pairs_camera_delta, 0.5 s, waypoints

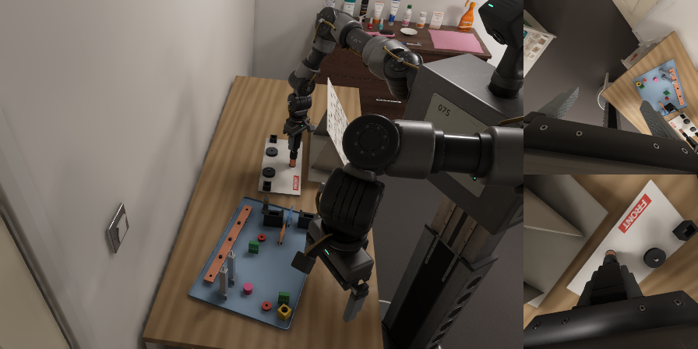R 135 -122 1744, -4 75 66, -68 46 -57, 35. L 115 190 724, -5 75 66, -46 -60 65, 110. Base. Camera 1952, 5 -75 -66

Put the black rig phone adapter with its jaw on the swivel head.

R: position x=+0 y=+0 z=-1 rotation rx=-0.4 ry=+6.2 rz=+5.4 grip=+27 | L: position x=+0 y=+1 z=+0
